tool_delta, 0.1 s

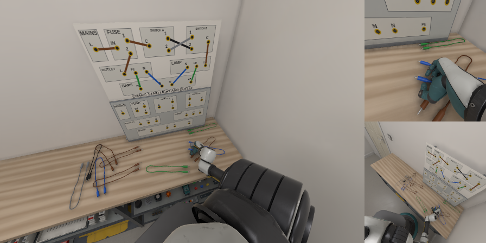R 62 751 502, -51 84 16, 29 0 96, 11, tips 17 28 106, 18 66 108, 6 44 75, -10 40 66, -21 39 60. Base. Head -43 43. Camera 750, 0 68 73, 100 0 0

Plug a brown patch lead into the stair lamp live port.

R499500500500500500499t500502500i500497500m500500500r500500500l500500500 B500500500 E499500
